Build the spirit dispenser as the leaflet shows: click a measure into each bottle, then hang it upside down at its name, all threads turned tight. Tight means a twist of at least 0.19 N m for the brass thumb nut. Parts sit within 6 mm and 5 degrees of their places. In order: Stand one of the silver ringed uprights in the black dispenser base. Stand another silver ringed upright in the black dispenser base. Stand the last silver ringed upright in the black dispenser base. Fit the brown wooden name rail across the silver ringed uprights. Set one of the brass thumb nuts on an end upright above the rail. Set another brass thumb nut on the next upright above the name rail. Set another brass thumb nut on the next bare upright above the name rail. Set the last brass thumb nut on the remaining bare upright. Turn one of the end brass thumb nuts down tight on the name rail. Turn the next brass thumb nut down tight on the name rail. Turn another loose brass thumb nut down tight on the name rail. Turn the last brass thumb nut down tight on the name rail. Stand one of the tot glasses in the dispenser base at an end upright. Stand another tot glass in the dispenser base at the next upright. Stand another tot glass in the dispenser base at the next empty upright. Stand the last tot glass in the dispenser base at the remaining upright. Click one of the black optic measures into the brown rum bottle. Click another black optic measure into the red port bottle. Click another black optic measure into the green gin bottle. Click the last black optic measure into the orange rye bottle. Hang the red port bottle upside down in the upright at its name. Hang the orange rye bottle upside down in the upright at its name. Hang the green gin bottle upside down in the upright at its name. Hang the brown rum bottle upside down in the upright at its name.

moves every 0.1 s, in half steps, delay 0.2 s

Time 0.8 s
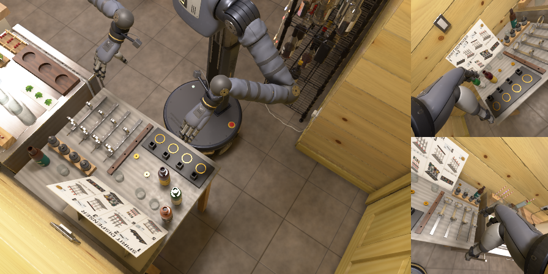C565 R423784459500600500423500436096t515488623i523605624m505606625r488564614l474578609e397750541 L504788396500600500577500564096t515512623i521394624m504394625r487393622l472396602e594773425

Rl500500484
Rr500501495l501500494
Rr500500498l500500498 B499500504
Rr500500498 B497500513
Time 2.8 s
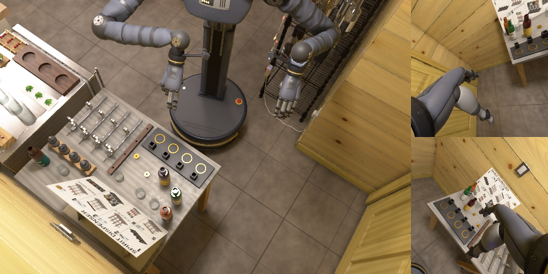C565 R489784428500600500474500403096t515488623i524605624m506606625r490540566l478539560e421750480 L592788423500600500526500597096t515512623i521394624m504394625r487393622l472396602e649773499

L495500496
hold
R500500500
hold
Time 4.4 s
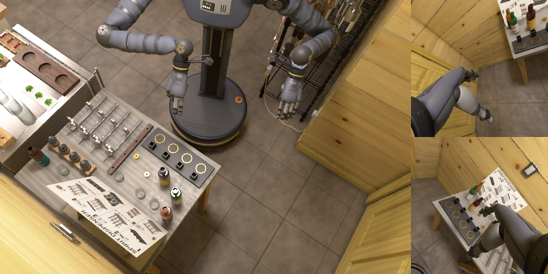C565 R492795428500600500477500403096t515488623i524605624m506606625r490540566l478539560e422759479 L594798425500600500523500597096t515512623i521394624m504394625r487393622l472396602e649783503

R500538500e500540500 L500538500e500540500
R500536500e500538500 L500536500e499538498
R500538500e500538500 L500536500e500538500
R500536500e502536499 L500536500e502538499
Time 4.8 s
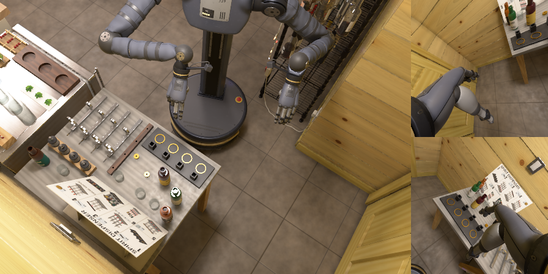C565 R492804428500600500477500403096t515488623i524605624m506606625r490540566l478539560e422769479 L594808425500600500523500597096t515512623i521394624m504394625r487393622l472396602e649792503

R500538500e500538500 L500540500e500540500
R500538500e500540500 L500538500e500540500
R500540500e500540500 L500538500e500538500
R500538500e500538500 L500536500e502538499
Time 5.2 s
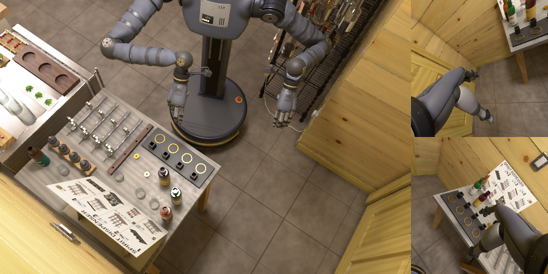C565 R492813428500600500477500403096t515488623i524605624m506606625r490540566l478539560e422777479 L594816425500600500523500597096t515512623i521394624m504394625r487393622l472396602e649801503

R501538502e500538500 L498538501e502538499
R501536502e500538500 L500536500e502538499
R500530500e501534497 L500530500e501536494
R500518500e501524497 L500518500e503526493
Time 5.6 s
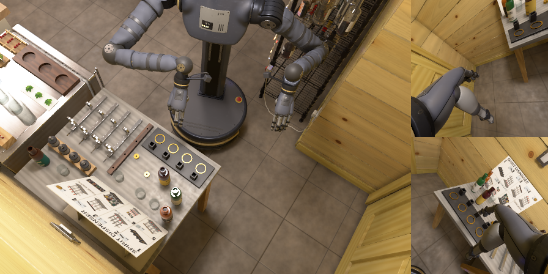C565 R492821428500600500477500403096t515488623i524605624m506606625r490540566l478539560e422786479 L594825425500600500523500597096t515512623i521394624m504394625r487393622l472396602e649809503

hold
hold
hold
hold
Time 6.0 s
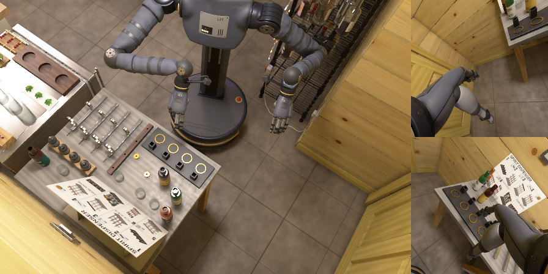C565 R492826428500600500477500403096t515488623i524605624m506606625r490540566l478539560e422791478 L594829425500600500523500597096t515512623i521394624m504394625r487393622l472396602e650815502

hold
R489500498500496500500t500505501i500491501m500494500
R477500493502490499500t500512501i500485501m500488500
R460500490506482498500i500486500m500488500
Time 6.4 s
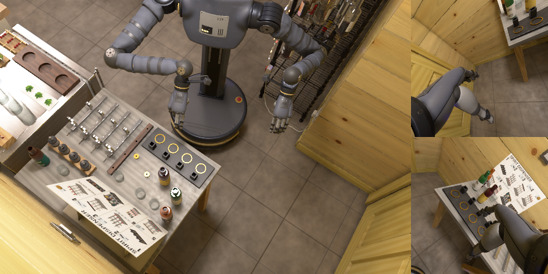C565 R492826428500600500477500403096t515488623i524605624m506606625r490540566l478539560e422791478 L594829425500600500523500597096t515512623i521394624m504394625r487393622l472396602e650814502

R443502484509472499500t500513500i500489500m500488500
R431504480511466498500t500513500i500488500m500488500
R423506480514462496500t500514500i500487500m500488500
R421510479513460494500t500513500i500488500m500488500
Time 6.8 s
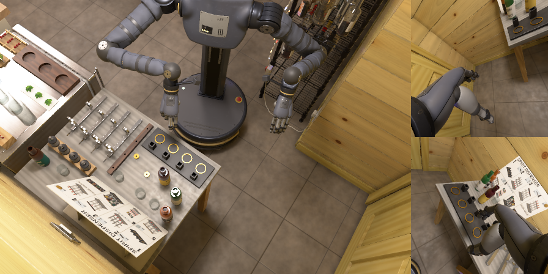C565 R482826425500600505494505400072t515503624i524587625m506591625r490540566l478539560e414789485 L594829425500600500523500597096t515512623i521394624m504394625r487393622l472396602e650814502

R421512479510460494500t500511500i500489500m500488500
R422514481508462495500t500510500i500495500m500488500
R421512484504464495500t500508500i500496500m500495500
R420512487501464494500t500502500i500498500m500496500
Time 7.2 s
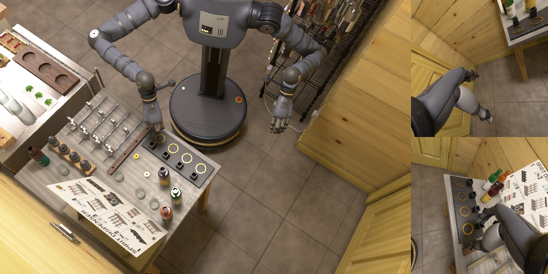C565 R464828421501599515524514404041t515518624i524572625m506576625r490540566l478539560e405785496 L594829425500600500523500597096t515512623i521394624m504394625r487393622l472396602e650814502

R421512488497464495500i500499500m500499500
R421510488492464495500t500507499i500495499m500494499r500501499l501501499
R421510491491466496500t500502500i500499500m500499500r500501500l501500500e490496518
R419510492487466499500t500508499i500496500m500496499r500500499l500500499
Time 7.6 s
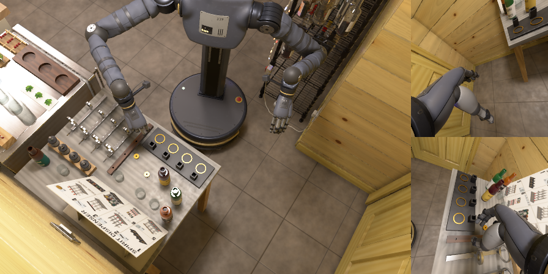C565 R447831418501599515549513414033t515522624i524570625m506570625r490540566l478539560e402785503 L594829425500600500523500597096t515512623i521394624m504394625r487393622l472396602e650814502

R422512493486464500500t500498500i500502500m500502500r500500501l500500501
R431518496486466500500
R444520498487470499500
R464518499491478501500
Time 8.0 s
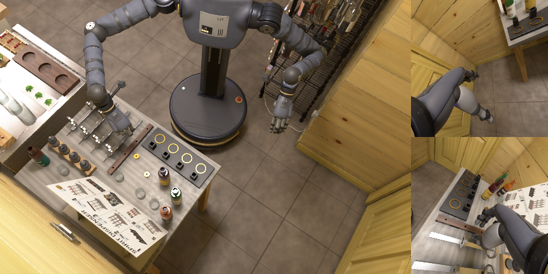C565 R429833416500600506570504429026t515527624i524567625m506568625r490540566l479539559e400785506 L594829425500600500523500597096t515512623i521394624m504394625r487393622l472396602e650815502

R480514498494486502500
R493508500498492501500
hold
hold
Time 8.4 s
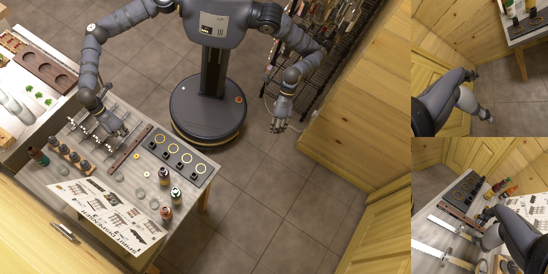C565 R422837415500600500580500440030t515524624i524569625m506570625r490540567l479539560e401787506 L594829425500600500523500597096t515512623i521394624m504394625r487393622l472396602e650815502

R500500500
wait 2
R500512500
R502524499
R502544499
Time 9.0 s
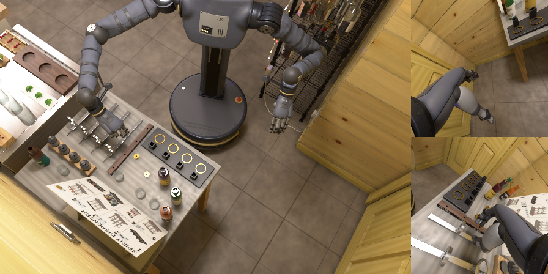C565 R422837415500600500580500440030t515524624i524569625m506570625r490540567l479539560e401788505 L594829425500600500523500597096t515512623i521394624m504394625r487393622l472396602e650815502

R499560498
R499568498
R500568500
R500560500e511518498
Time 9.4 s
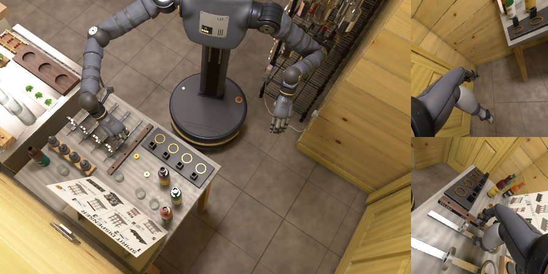C565 R422846415500600500580500440030t515524624i524569625m506570625r490540567l479539560e403791505 L594829425500600500523500597096t515512623i521394624m504394625r487393622l472396602e650815502

R501548502
R500532500
R500520500
hold
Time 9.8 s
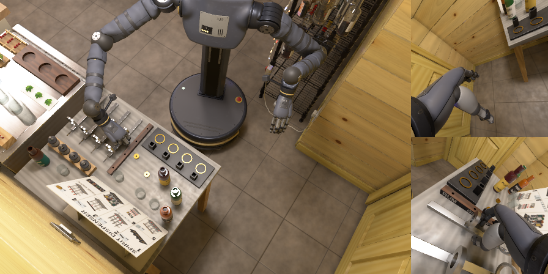C565 R422859415500600500580500440030t515524624i524569625m506570625r490540567l479539560e405796503 L594829425500600500523500597096t515512623i521394624m504394625r487393622l472396602e650814502

hold
Rt500503500i500499500m500499500r500500499l500500499
Rt501509499i500497500m500496499r500500497l500500497
Rt501514497i499494499m500494498l501500497
Rt500497501i500501501m500501501r500500501l501500501
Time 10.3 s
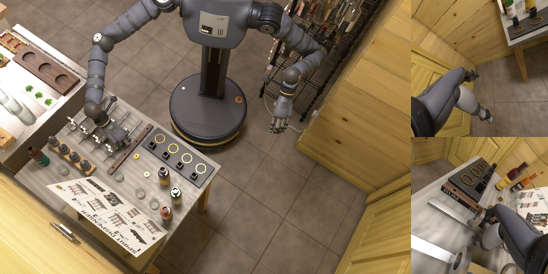C565 R422862415500600500580500440030t515525624i524569625m506569625r490540567l479539560e406797503 L594829425500600500523500597096t515512623i521394624m504394625r487393622l472396602e650815502

Rr500500502l500500502
Rt499490502i501504501l500500502
Rt500503500i500496500m500496500
Rt500506500i500494500m500494500
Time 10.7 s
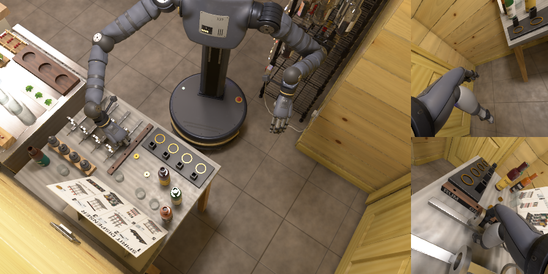C565 R422862415500600500580500440024t515528624i523567625m506568625r490540566l479539559e406797503 L594829425500600500523500597096t515512623i521394624m504394625r487393622l472396602e650815502

hold
Rt500505500i500494500m500495500
Rt500505500i500494500m500494500
R500502500t500505500i500499500m500494500
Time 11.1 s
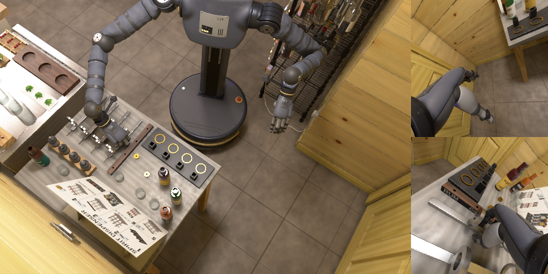C565 R422862415500600500580500440018t515530625i524563626m506564626r490540566l479539560e406797503 L594829425500600500523500597096t515512623i521394624m504394625r487393622l472396602e650815502

Rt500501499i500497499m500499499
Rt502523491i498488495m500490494r500500498l500500499
Rt506542476i496477489m499480488r500500497l500500497
Rt509553462i494470484m498473483l501500497
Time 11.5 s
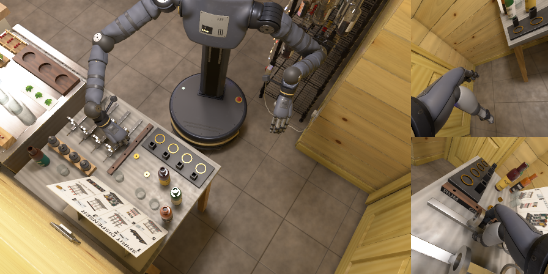C565 R422862415500600500580500440013t515532625i524560626m506560626r490540566l479539560e406797503 L594829425500600500523500597096t515512623i521394624m504394625r487393622l472396602e650815502

Rr500500497
Rt509551463r500500497l501501498
Rl501501498
Rr500500497l500500498
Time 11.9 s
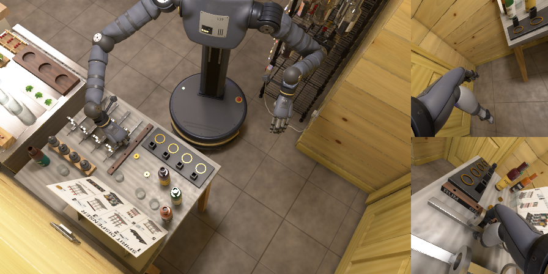C565 R422862415500600500580500440009t516535623i524559625m506559625r490540563l479539557e406797503 L594829425500600500523500597096t515512623i521394624m504394625r487393622l472396602e650815502

Rt509550464l500500498
hold
Rr500501497l500501498
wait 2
Rl502497502
